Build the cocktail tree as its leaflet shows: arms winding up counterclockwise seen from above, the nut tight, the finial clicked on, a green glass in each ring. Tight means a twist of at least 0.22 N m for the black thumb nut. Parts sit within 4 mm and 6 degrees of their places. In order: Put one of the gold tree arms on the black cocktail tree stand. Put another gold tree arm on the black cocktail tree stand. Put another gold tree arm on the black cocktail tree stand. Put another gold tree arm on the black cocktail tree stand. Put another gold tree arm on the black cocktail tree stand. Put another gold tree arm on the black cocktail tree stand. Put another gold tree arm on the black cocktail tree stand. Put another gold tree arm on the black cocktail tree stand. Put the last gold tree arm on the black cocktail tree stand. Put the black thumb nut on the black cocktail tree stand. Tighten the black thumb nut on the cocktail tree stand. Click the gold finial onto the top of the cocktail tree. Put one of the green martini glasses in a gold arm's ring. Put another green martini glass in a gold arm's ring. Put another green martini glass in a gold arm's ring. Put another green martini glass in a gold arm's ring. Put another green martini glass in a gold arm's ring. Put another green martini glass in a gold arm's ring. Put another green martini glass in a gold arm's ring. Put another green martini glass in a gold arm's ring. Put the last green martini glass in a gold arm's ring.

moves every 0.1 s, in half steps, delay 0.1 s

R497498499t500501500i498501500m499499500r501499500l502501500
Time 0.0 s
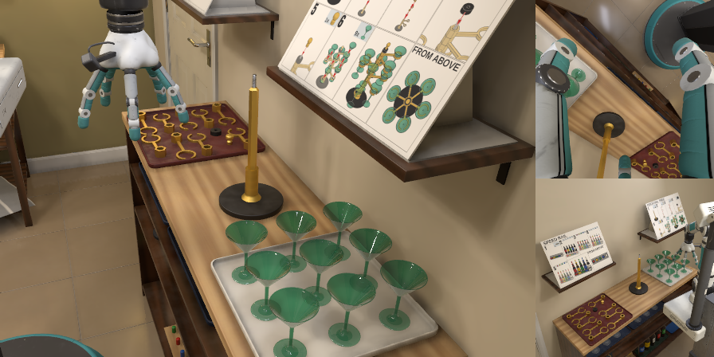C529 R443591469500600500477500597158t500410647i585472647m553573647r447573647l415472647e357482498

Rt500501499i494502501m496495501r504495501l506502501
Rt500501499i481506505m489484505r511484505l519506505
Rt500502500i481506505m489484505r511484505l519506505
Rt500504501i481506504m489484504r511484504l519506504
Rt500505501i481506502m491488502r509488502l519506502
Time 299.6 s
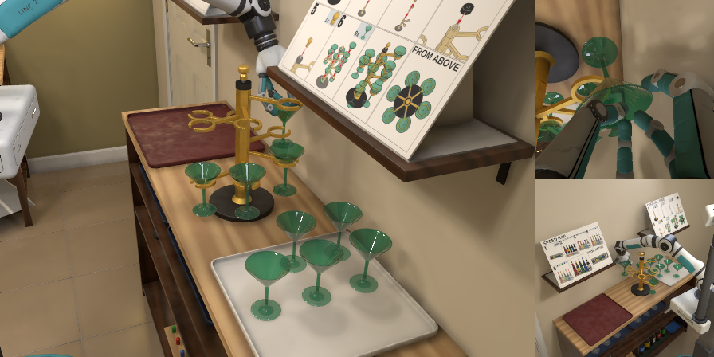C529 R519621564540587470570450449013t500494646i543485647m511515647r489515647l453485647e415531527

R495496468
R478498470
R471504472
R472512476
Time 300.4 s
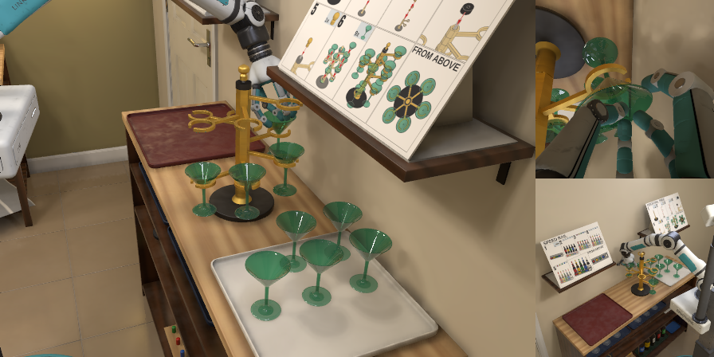C529 R514625556540587470570450449013t500494646i543485647m511515647r489515647l453485647e413525523

hold
hold
hold
hold
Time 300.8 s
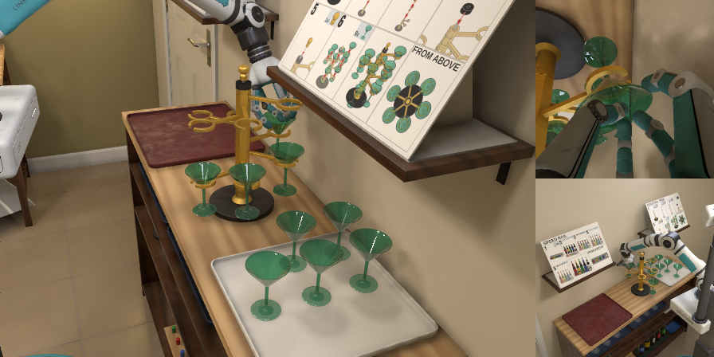C529 R514625556540587470570450449013t500494646i543485647m511515647r489515647l453485647e413526523

R498496494
hold
hold
hold
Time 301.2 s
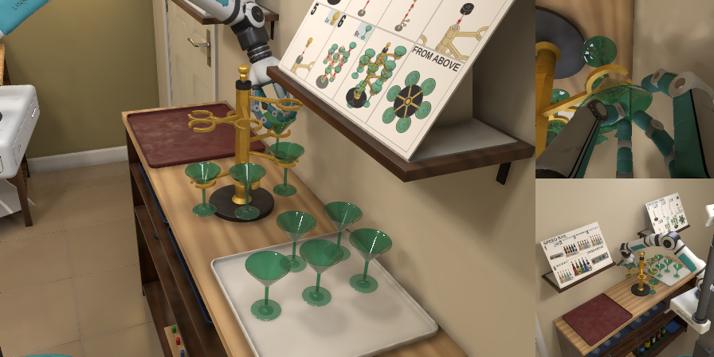C529 R514625555540587470570450449013t500494646i543485647m511515647r489515647l453485647e413525523

R499504498
R499510496
R501514496
R501512496
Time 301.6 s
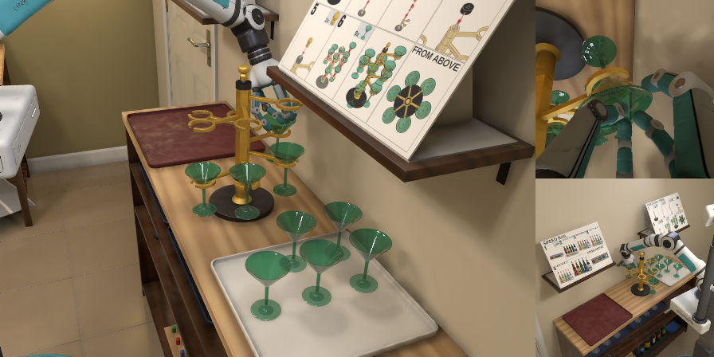C529 R514627555540587470570450449013t500494646i542485647m511515647r489515647l453485647e414526523

hold
Ri496502500
Ri497503500
Ri497504500
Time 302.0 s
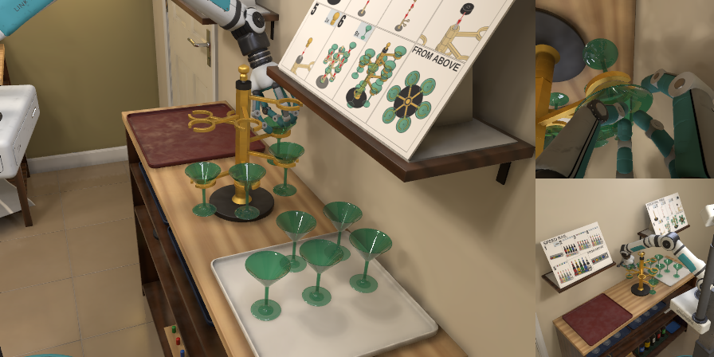C529 R515629555540587470570450449013t500494646i542486647m511515647r489515647l454485647e414527523

Ri506499501l494498501
Ri505497501
Ri505495501
Ri505497501l495499500
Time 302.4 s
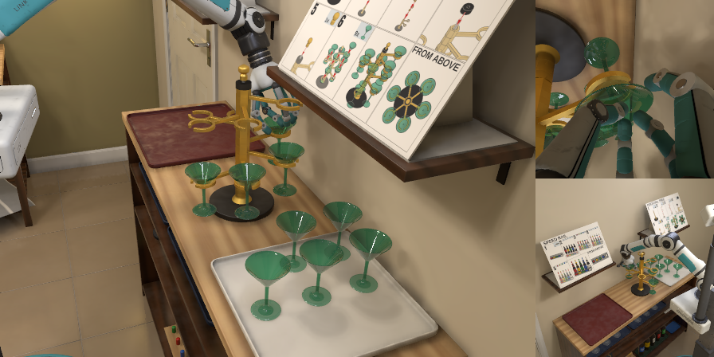C529 R515629555540587470570450449013t500494646i546486648m511515647r489515647l449483648e414527523

Ri504498500
Rl497499499
Ri503500499l497499499
Ri503500499l497499499
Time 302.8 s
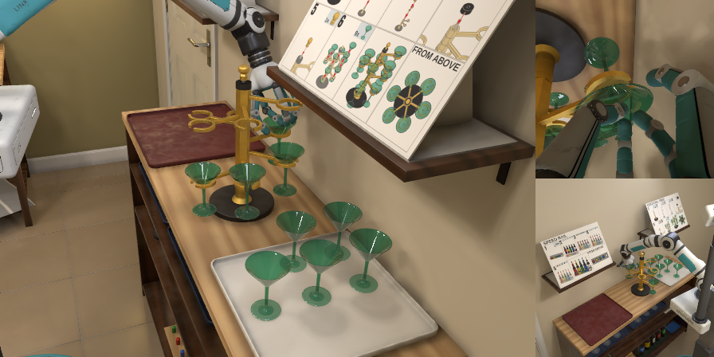C529 R515629555540587470570450449013t500494646i550483648m511515647r489515647l445483648e414527523

Ri503500499l497499499
Ri504499500
Ri504499500
Ri504499500
Ri503499499
R497496499
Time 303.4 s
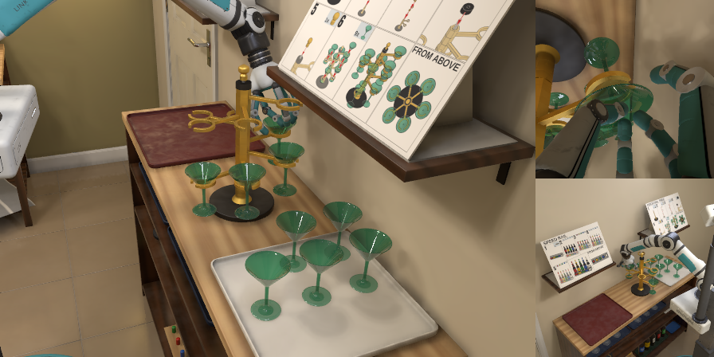C529 R515629555540587470570450449013t500494646i556482648m511515647r489515647l442481646e414527523

R494484500
R491468503i501499500
R492448507503494501500
R500432511507488502500
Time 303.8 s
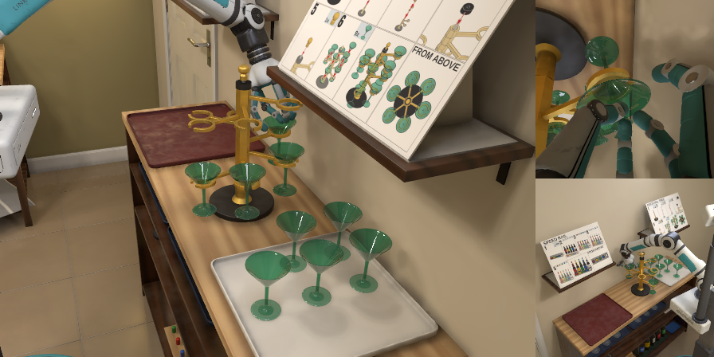C529 R514625556540587470570450449013t500493646i558481647m511515647r489515647l442481646e413525523

R518418504513480500500
R534412494515476499500
R531410480516472496500
R516412469516468496500
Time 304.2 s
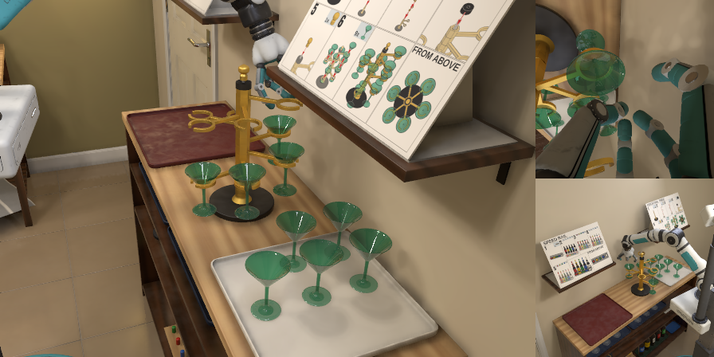C529 R518609557543589482577454455013t500493646i558481647m511515647r489515647l442481646e409518518

R489416451513468495500
R464426436511470496500
R446438428509472495500
R439450426507474495500
